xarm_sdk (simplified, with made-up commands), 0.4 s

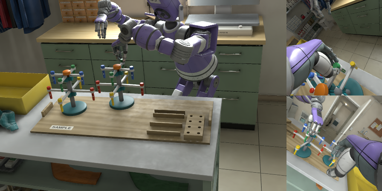R 354 -323 305, 31 22 -93, 76 53 38, 46, tips 15 16 124, 24 77 125, 6 77 125, -10 40 66. L 433 -74 245, 2 0 -100, 5 100 0, 15, tips 15 -32 124, 24 -62 125, 7 -61 125, -10 -43 56. Base. Camera 1511 1238 934, -59 -65 -48, -70 71 -9
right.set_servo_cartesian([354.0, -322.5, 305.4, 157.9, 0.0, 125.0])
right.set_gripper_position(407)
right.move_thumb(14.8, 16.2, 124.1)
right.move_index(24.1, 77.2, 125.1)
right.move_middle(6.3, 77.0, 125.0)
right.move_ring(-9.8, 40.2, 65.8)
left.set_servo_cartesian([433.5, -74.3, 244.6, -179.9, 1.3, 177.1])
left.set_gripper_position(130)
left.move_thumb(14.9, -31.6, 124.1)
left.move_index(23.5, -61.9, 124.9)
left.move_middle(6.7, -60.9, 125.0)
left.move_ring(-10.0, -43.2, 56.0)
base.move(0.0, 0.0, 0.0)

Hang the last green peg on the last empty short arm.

right.set_servo_cartesian([353.9, -322.7, 305.2, 157.9, 0.0, 125.0])
right.set_gripper_position(404)
right.move_thumb(14.4, 16.0, 124.0)
right.move_index(24.1, 77.6, 125.2)
right.move_middle(6.3, 76.9, 125.0)
right.move_ring(-9.8, 40.1, 65.4)
left.set_servo_cartesian([433.4, -74.2, 248.6, -179.9, 1.3, 177.1])
left.set_gripper_position(185)
left.move_thumb(14.8, -27.8, 124.4)
left.move_index(23.6, -65.7, 125.1)
left.move_middle(6.7, -64.1, 125.2)
left.move_ring(-9.9, -42.9, 56.0)
base.move(-0.1, 0.1, 0.0)
